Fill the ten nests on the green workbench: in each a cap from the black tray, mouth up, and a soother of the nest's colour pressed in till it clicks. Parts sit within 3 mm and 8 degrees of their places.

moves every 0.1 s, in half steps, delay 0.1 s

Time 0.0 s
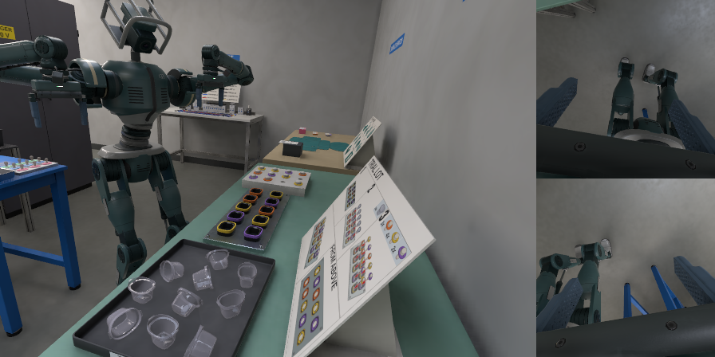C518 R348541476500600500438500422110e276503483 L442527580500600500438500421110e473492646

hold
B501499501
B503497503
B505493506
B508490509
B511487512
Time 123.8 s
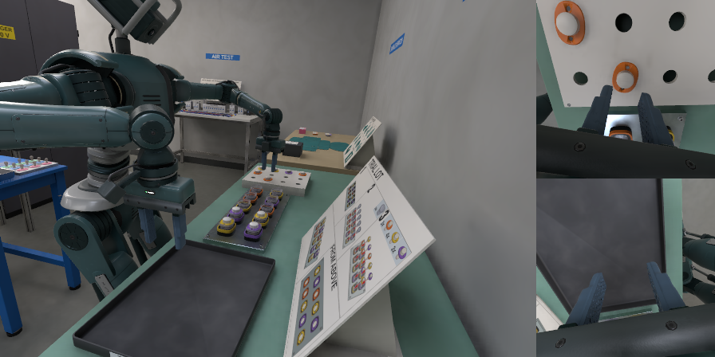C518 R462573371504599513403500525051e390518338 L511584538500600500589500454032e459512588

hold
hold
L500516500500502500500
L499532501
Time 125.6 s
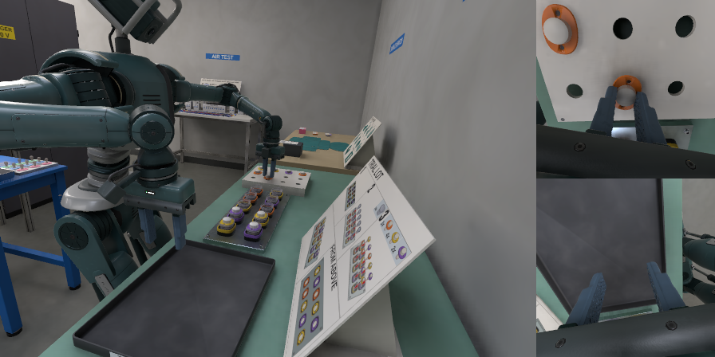C518 R462573371503599513403500525051e391518338 L512589539500600500588500453022e459515588

L499444462500496500500
L500458424500492500500e540478463
L500478390500488500500
L498490371500486500500
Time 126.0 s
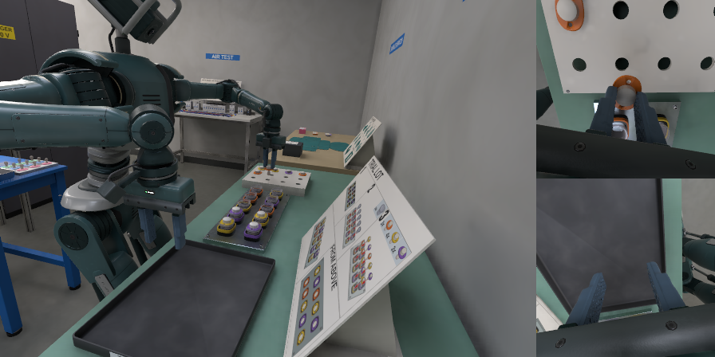C518 R462573371503599512403500525051e391518338 L511578531500600500590500456022e462510585

L498496363500486500500
L498498363497486500500
L498500363497486500500
L498502363499486499500e551502390
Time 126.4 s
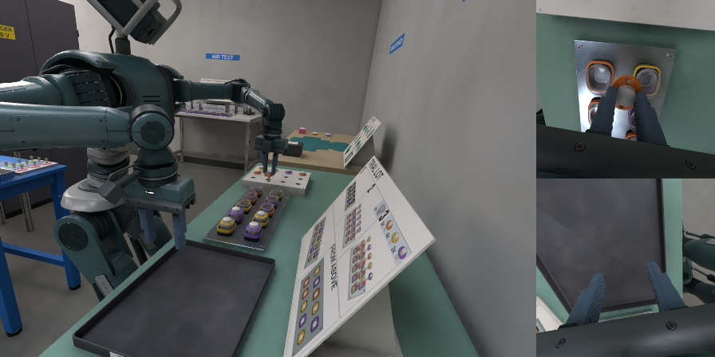C518 R462573371503599512403500525051e391518338 L511577503500600500594500465022e476510567

L498506366500486500500e541500385
L497512376499488499500
L499522405499490499500
L500524438
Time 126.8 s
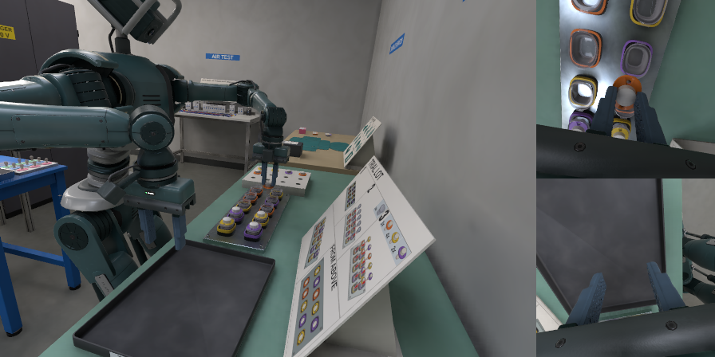C518 R462574371503599512403500525051e391518338 L511578474500600501597500475022e485511543

L500518472
L500506492
hold
hold
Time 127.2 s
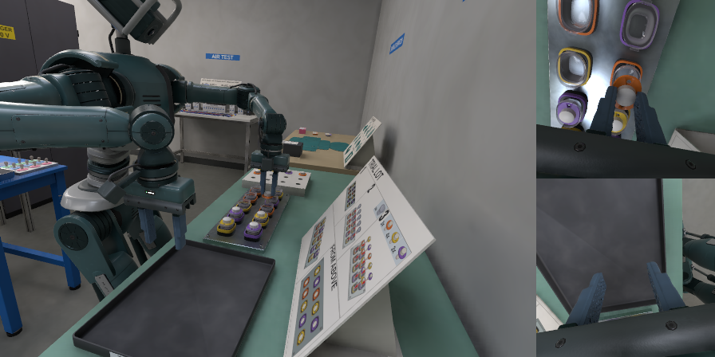C518 R462573371503599513403500525051e391518338 L511581466500600500597500477022e486513535

hold
L500520500500502500500
L501536499500504500500
L501540499
L499530499
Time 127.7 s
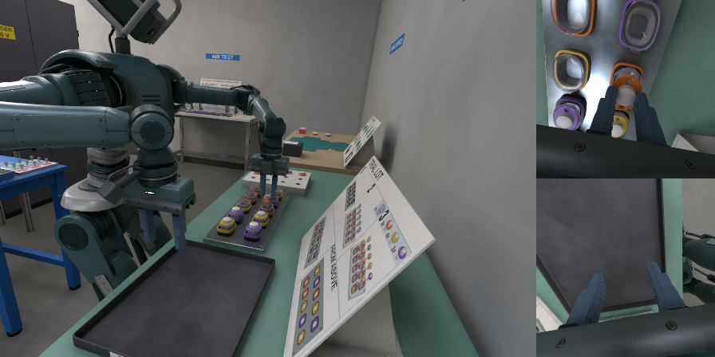C518 R462573371503599513403500525051e390518338 L511585466500600500597500476022e486516534

L499522501
L500516500
L500516500
L500516500
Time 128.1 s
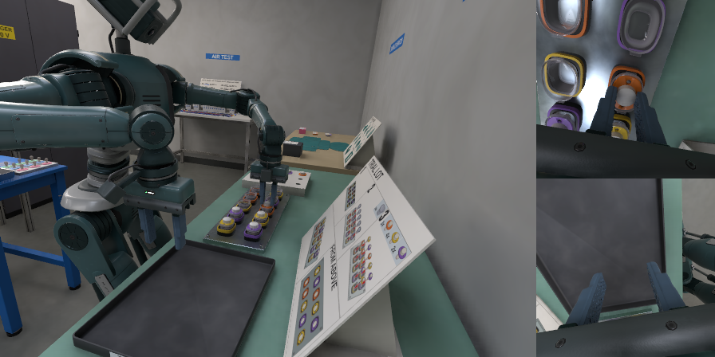C518 R462573371503599513403500525051e390518338 L511590466500600500597500475022e486518534

L500522500
L500524500
L500524500
L499520501
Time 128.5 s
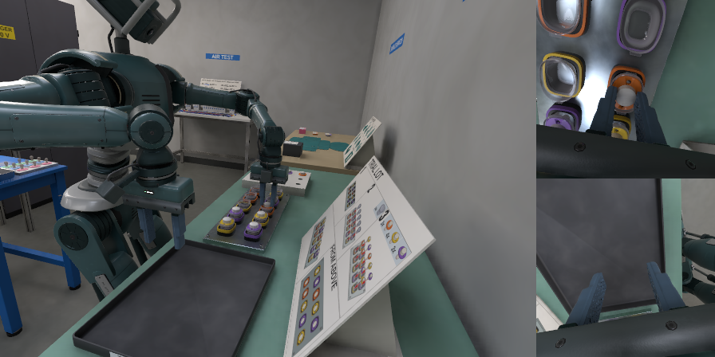C518 R461573371504599512403500525051e390518338 L511591466501600500597499476022e486519533

L499504501
L499490501
L500486500
L500488500
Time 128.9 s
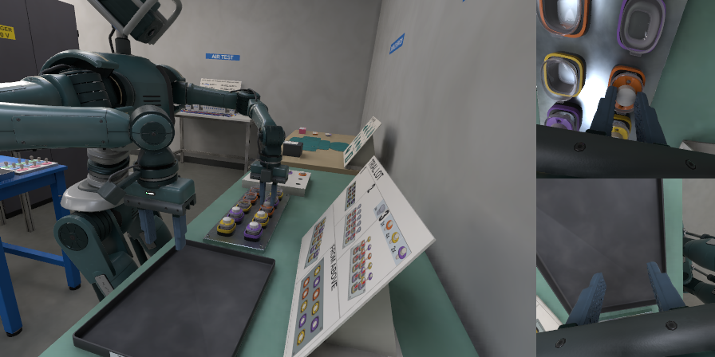C518 R462573371503599513403500525051e390518338 L511590466500600500597500475022e486518534

hold
hold
L501508501
L500514500500500500510
L500512500
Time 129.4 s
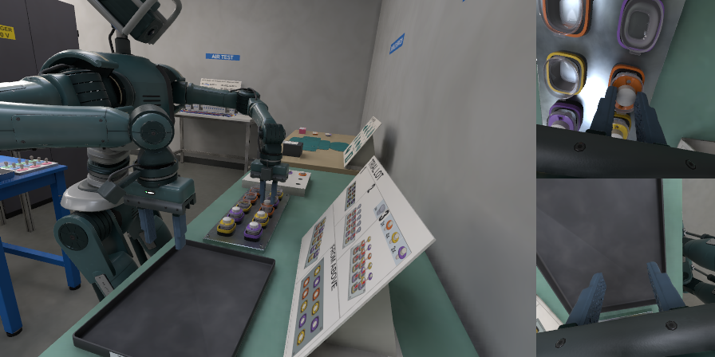C518 R462573371503599513403500525051e390518338 L511589466500600500597500475022e486518534

hold
hold
hold
L500498500
L500492500
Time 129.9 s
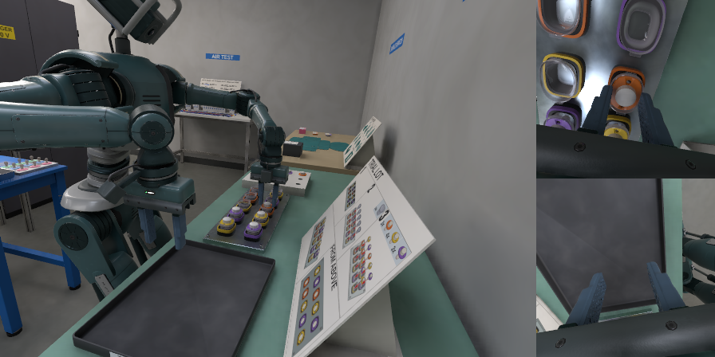C518 R462573371503599513403500525051e390518338 L511591466500600500597500475032e486519534

L500478500
L500464506
L499460535500498500500
L496464572
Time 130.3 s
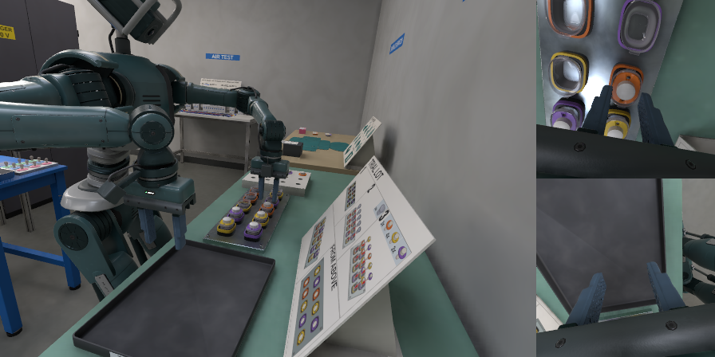C518 R462573371503599513403500525051e390518338 L511586466500600500597500475032e486516535

L494476605501496501500
L494488622501496501500
L493496629500496500500
L492498630500494500500e451488606
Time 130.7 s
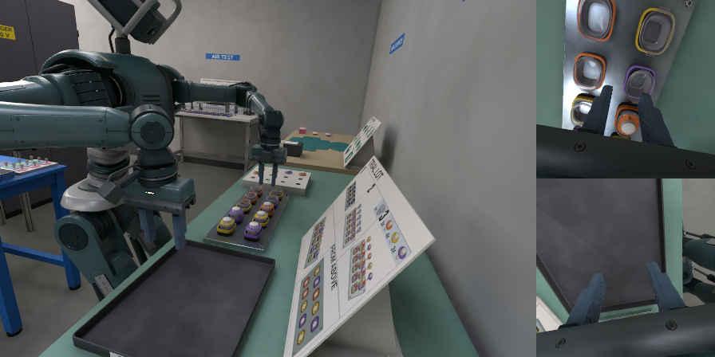C518 R462573371503599513403500525051e390518338 L510581489500600500598500478032e482512554

L492500630
L492500630501496501500
L493500632501494501500
L492500630501494501500
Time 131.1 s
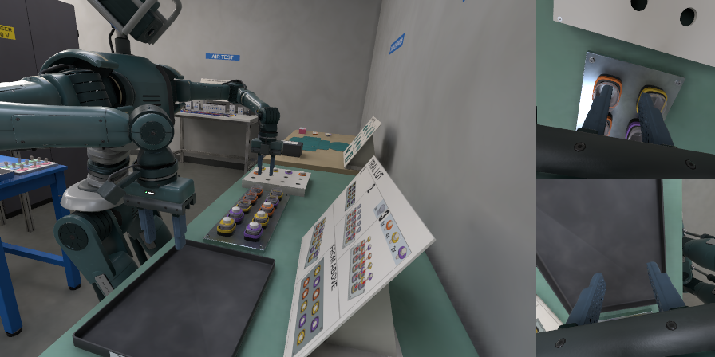C518 R462573371503599513403500525051e390518338 L508581517500600500598500482032e470511576

L492502630501496501500
L492500630501496501500e424498559
L492500630501494501500e422494552
L493500629501494499500
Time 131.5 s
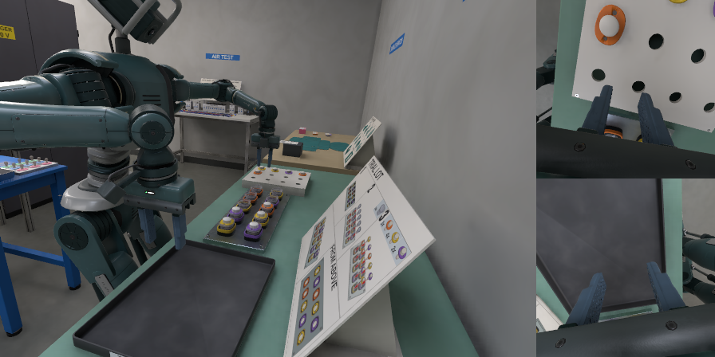C518 R462573371503599513403500525051e390518338 L506581545500600500599500485032e453511592

L493504626503496500500
L494508619501496501500
L494516593
L494518562500498500500
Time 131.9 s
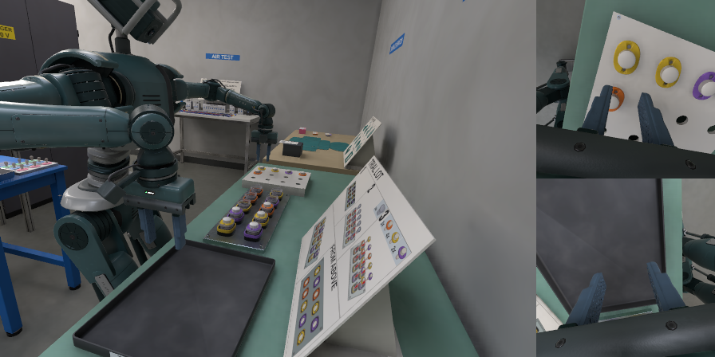C518 R462573371503599513403500525051e390518338 L504581568500600500599500488032e439512600

L499512530
L500504508
hold
hold
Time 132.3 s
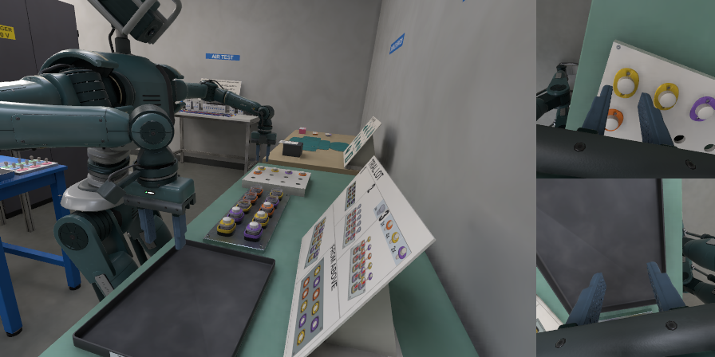C518 R462573371503599513403500525051e390518338 L504584576500600499599500489032e435513601

L501518499
L501534499501500499500
L500538497
L499530499
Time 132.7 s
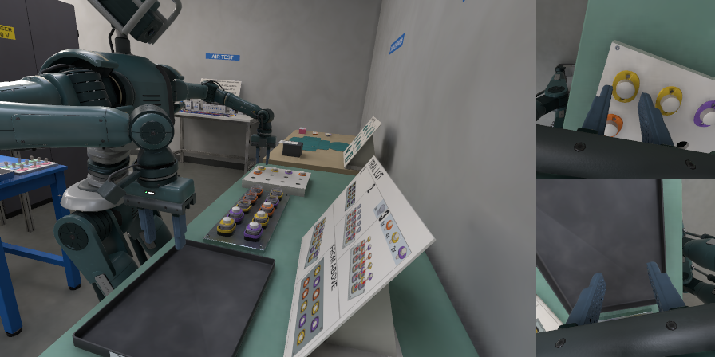C518 R462573371503599513403500525051e390518338 L504588576500600500599500489032e436513601

L500520500
L500510500500500500480
L500504500
hold
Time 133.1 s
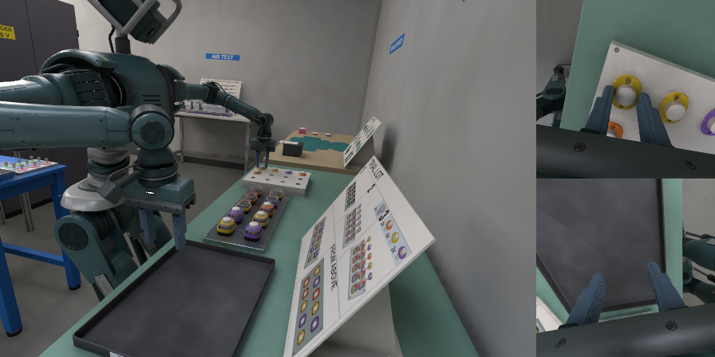C518 R462573371503599513403500525051e390518338 L504592576500600500599500489024e437514601

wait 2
L500500500
L500496500
L500486500
L500472500
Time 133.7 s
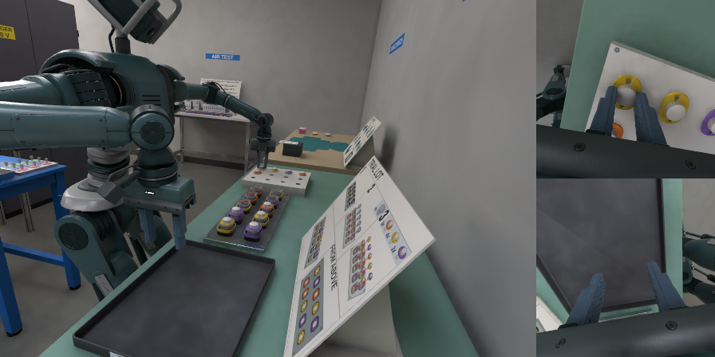C518 R462573371503599513403500525051e390518338 L504592576500600500599500489022e437514601

L501454501
L500440494
L497444466
L494458432500502500500e517486492
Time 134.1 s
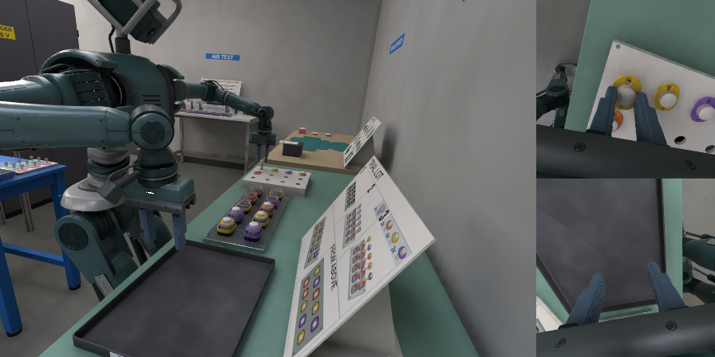C518 R462573371503599513403500525051e391518338 L504585576500600500599500489022e435513601

L490476400500504500500e535486484
L487490383500504500500e549492479
L484498374499504501500e559496472
L484498374497504500500e562492466
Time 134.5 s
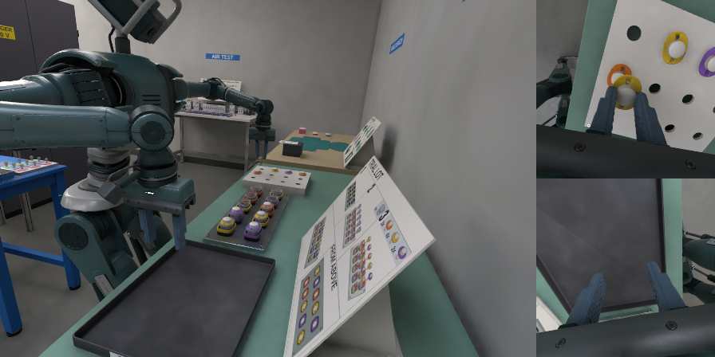C518 R462573371503599513403500525051e391518338 L502577557500600501599500487022e441511599

L484500374497504500500
L487500374499504501500
L487500374499504501500
L486500373499504499500
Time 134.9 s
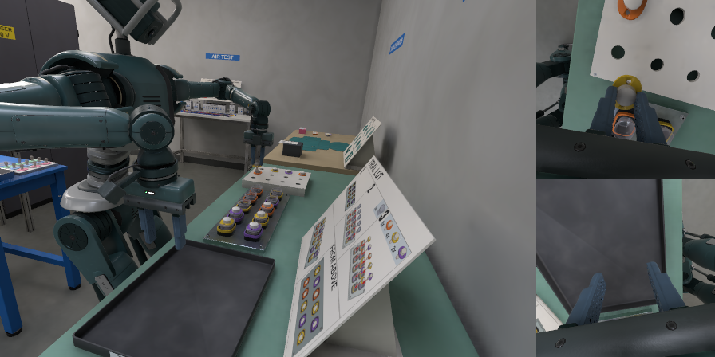C518 R462573371503599512403500525051e391518338 L499577530500600501599500484022e456509590

L484500374499504499500e575496419
L484500374497504500500e572496408
L486500376499504501500e565498404
L486502376497504500500
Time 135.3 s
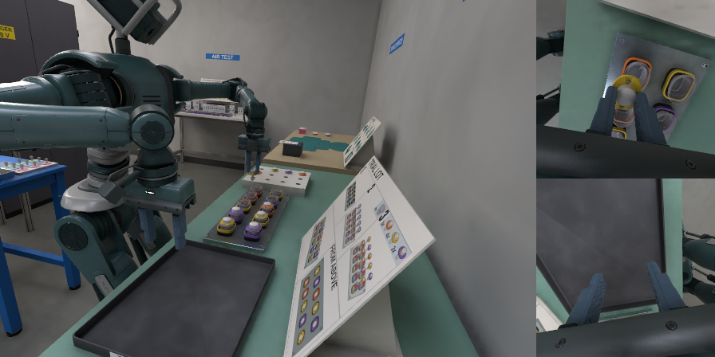C518 R462573371503599512403500525051e391518338 L496577503500600501598500481022e473509572

L486506378499504499500
L486510387500504500500
L489518415
L494522446497502500500
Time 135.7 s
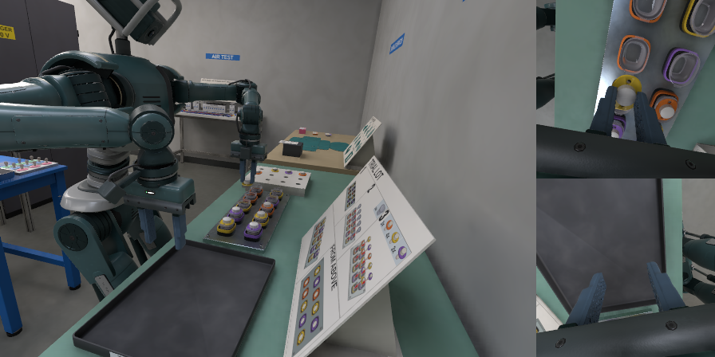C518 R462573371503599512403500525051e391519338 L493578477500600501598500478022e484510550

L497518475
hold
hold
hold
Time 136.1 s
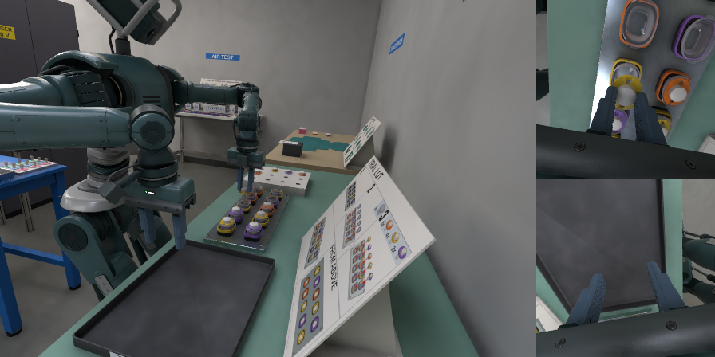C518 R462573371503599513403500525051e391519338 L492582470500600500597500478022e485513543

L500518500500502500500
L499536501501504499500
L499538501
L500530500500502500500
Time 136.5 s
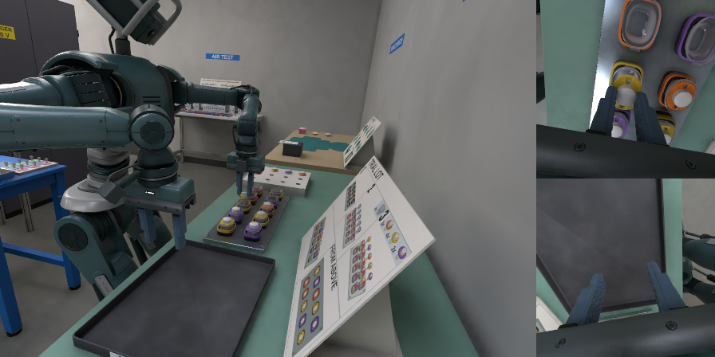C518 R462573371503599513403500525051e390519338 L492586470500600501597500476022e485515542

L500522500
L500518500
L500516500
L500516500
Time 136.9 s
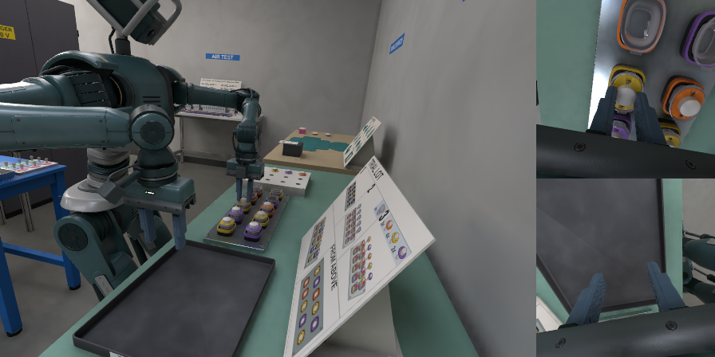C518 R462573371503599513403500525051e390519338 L492591470500600500597500475022e485518542

L500518500
L499522501
L499522501
L500518503
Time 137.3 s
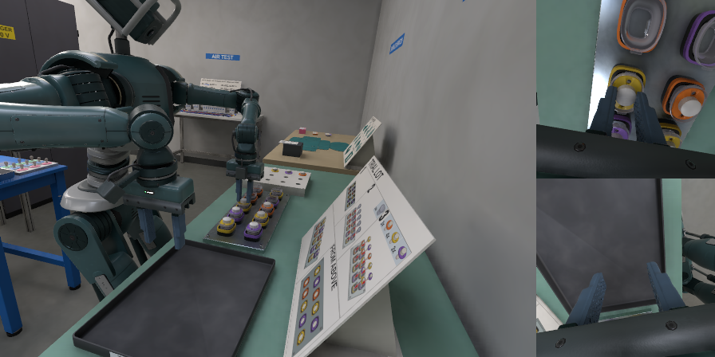C518 R461573371504599512403500525051e390519338 L492591470501600500597499475022e485518542

L500502503
L500488503
L500484500
L500488500
hold
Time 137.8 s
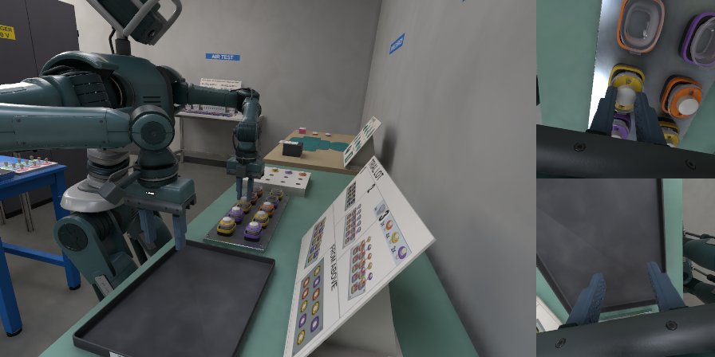C518 R462573371503599513403500525051e390519338 L493590470500600500597500475022e485517542

hold
L500508500
L500514500500500500510
L499512499
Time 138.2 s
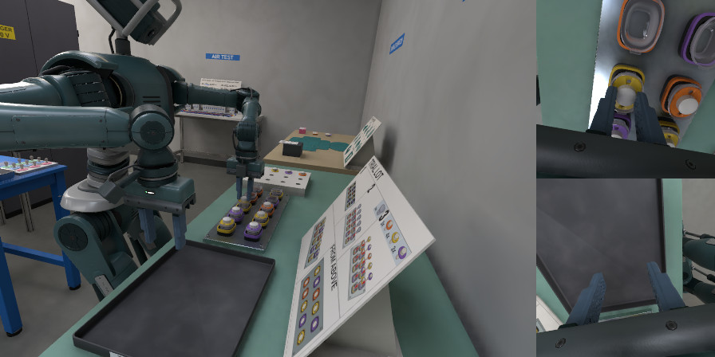C518 R462573371503599513403500525051e390519338 L492590470500600500597500475022e485517542

hold
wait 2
L501498501
L501492501
L500478500
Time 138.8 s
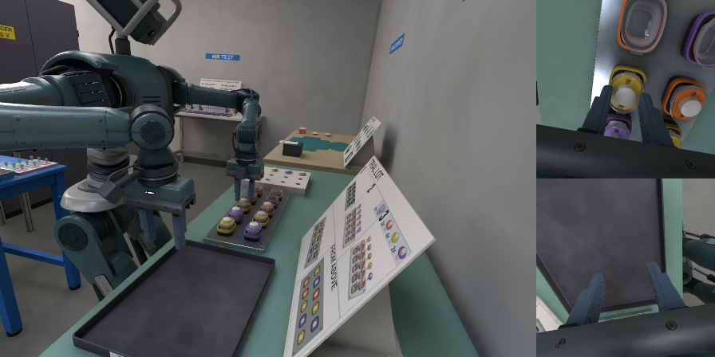C518 R462573371503599513403500525051e390519338 L492591470500600500597500475032e485518542

L503464506
L514460531500498500500
L528466562e486470557
L541476592500496500500
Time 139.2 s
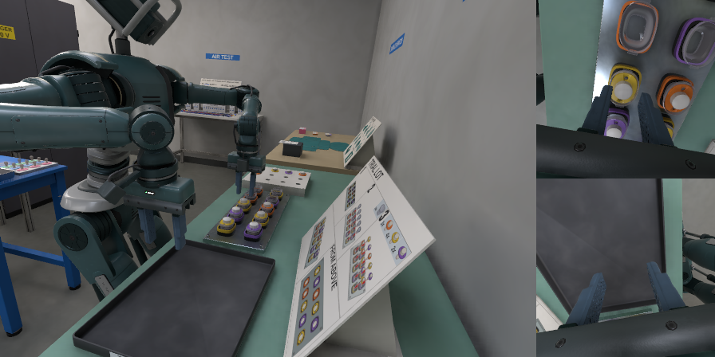C518 R462573371503599513403500525051e390519338 L493584473500600500597500476032e485515545

L550488609500496500500
L551498616500496500500
L551500616503496500500
L551502616503494500500
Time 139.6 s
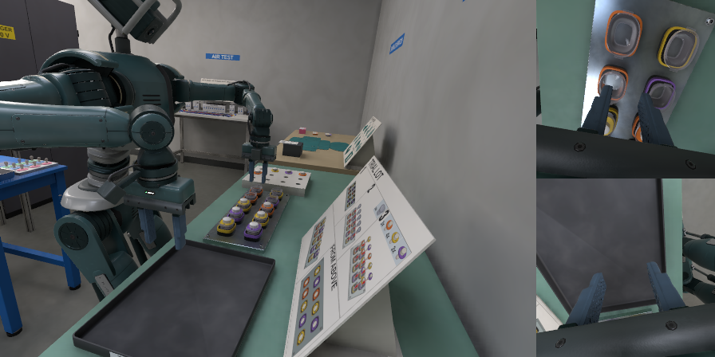C518 R462573371503599513403500525051e390518338 L503581494500600499598500478032e478511563

L551500616
L552500617500496500500
L552500617500496500500
L551502616501494499500
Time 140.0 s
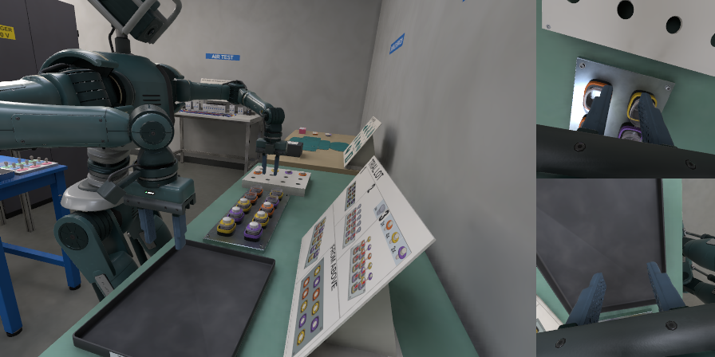C518 R462573371503599513403500525051e390518338 L514581519500600500598500482032e469512577

L550502615503494500500e473498527
L551502616e480498520
L551500616500496500500e487500513
L548504613500496500500
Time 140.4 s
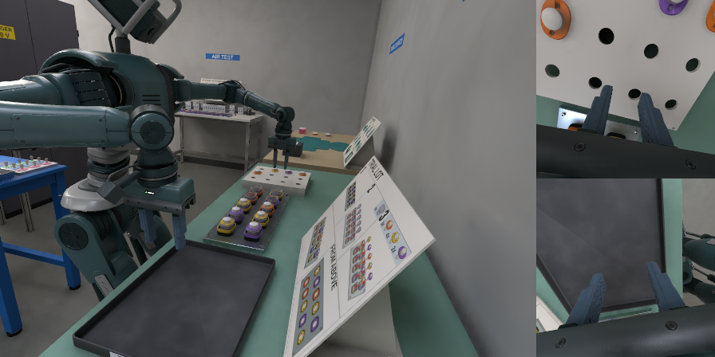C518 R462573371504599513403500525051e390518338 L524581544500600500599500485032e463512584

L545508605501496499500
L535514581
L525518554501498499500
L511514525
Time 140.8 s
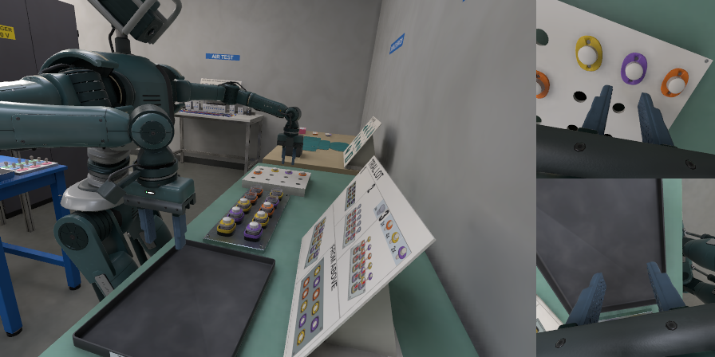C518 R462573371503599513403500525051e390518338 L533582566500600500599500488032e462513585

L504504507
hold
L500500500
L500504500
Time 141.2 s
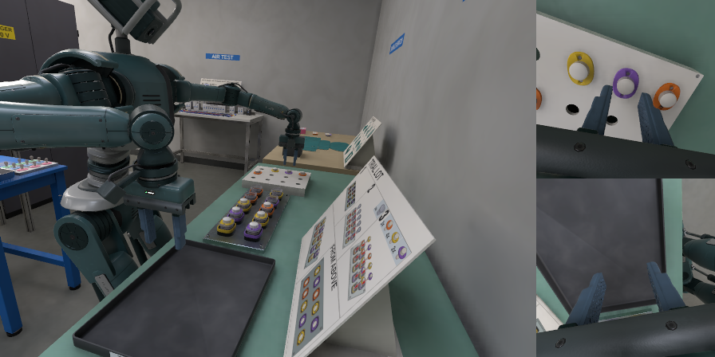C518 R462573371503599513403500525051e390518338 L535584569500600500599500488032e463514584

L500516500
L501530499
L501534499
L500528497
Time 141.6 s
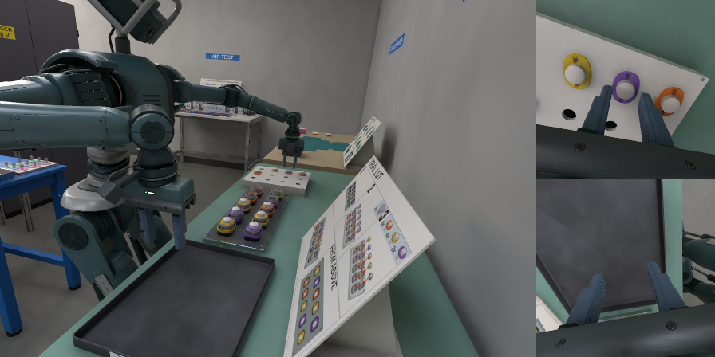C518 R462573371503599513403500525051e390518338 L535588569500600500599500488032e463516583

L499518499
L500510500500500500480
L500504500
L500502500
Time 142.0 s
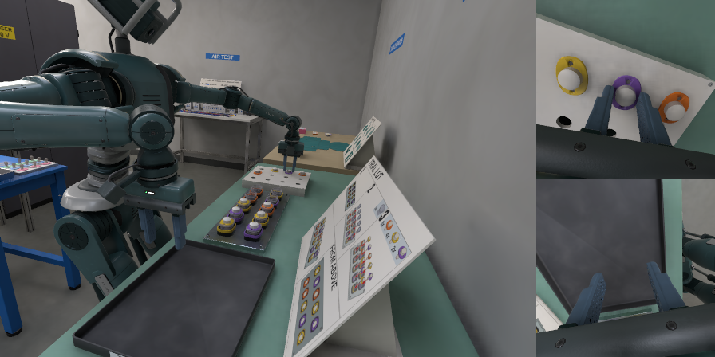C518 R462573371503599513403500525051e390518338 L535592569500600500599500488024e464518583

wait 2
L500500500
L500498500
L500486500
L500472500
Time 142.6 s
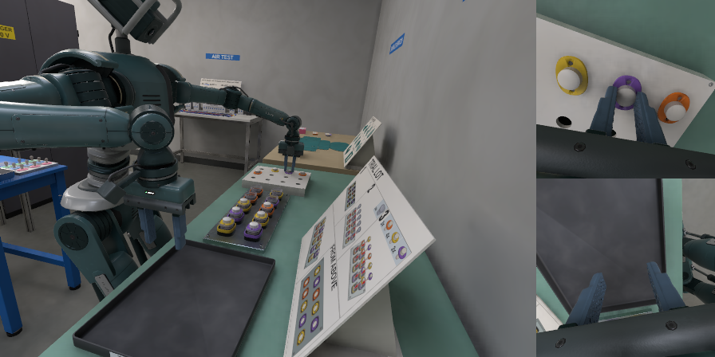C518 R462573371503599513403500525051e390518338 L535592569500600500599500488022e464518583

L500452500
L500440494
L494444463500502500500
L484458425
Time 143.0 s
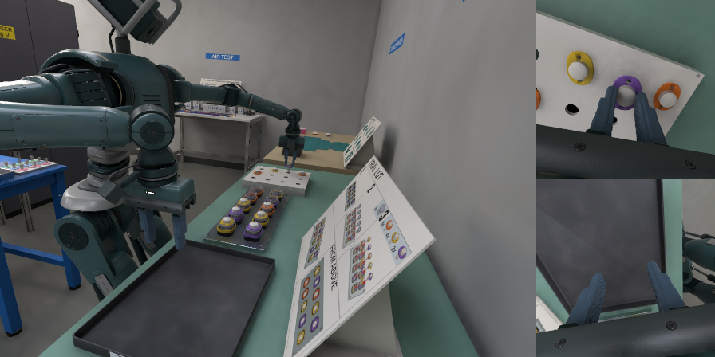C518 R462573371503599513403500525051e391518338 L535582569501600500599499488022e463514584

L474474393500504500500e511480489
L470488374499506501500e521486479
L469496367499506501500e525490472
L469500367499504501500
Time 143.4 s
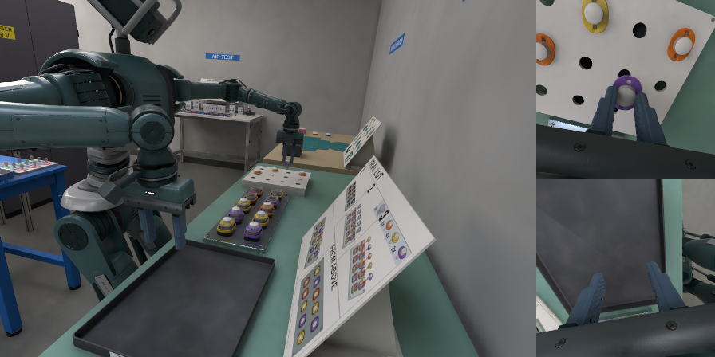C518 R462573371503599513403500525051e391518338 L530576548500600500599500485022e465510582

L469500367500504500500
L467500366500506500500
L469500367497506500500
L467502369497504500500
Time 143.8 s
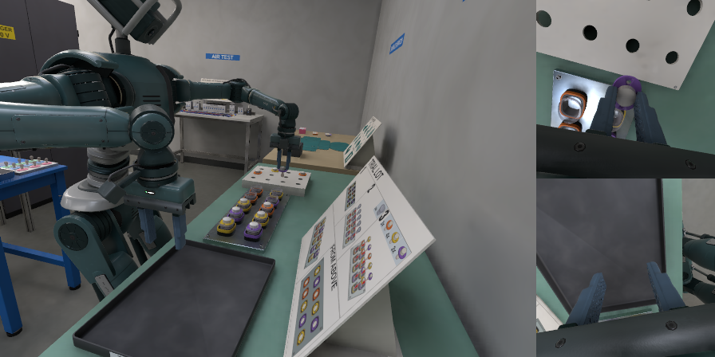C518 R462573371503599512403500525051e391518338 L524576520500600501598500482022e473510572

L469506370499504501500e540498424
L472512378500504500500
L479520408499504499500
L484528439
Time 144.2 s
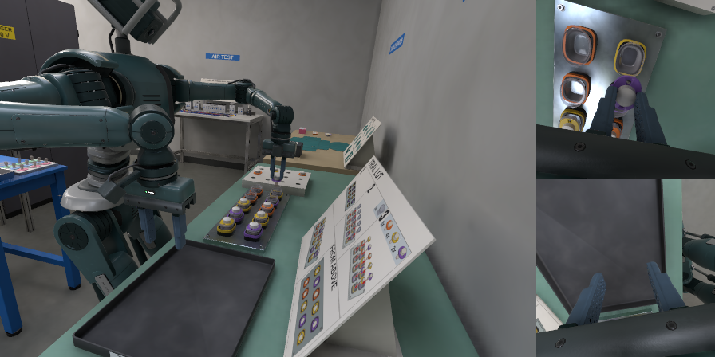C518 R462573371503599512403500525051e391518338 L518578492500600501598500479022e482510556

L493520473
hold
L500500500
hold
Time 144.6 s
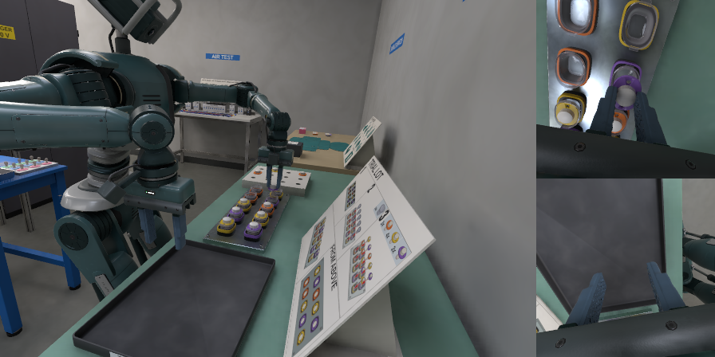C518 R462573371503599513403500525051e391518338 L516582484500600500598500478022e484512550

L500502500
L501518499500502500500
L500534497500504500500
L499536499
L499530499500502500500
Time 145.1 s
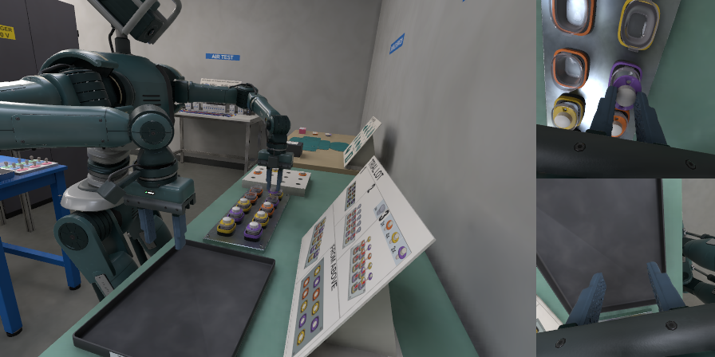C518 R462573371503599513403500525051e390518338 L516585484500600500597500476022e484514549

L500522500
L500518500
L500514500
L500514500
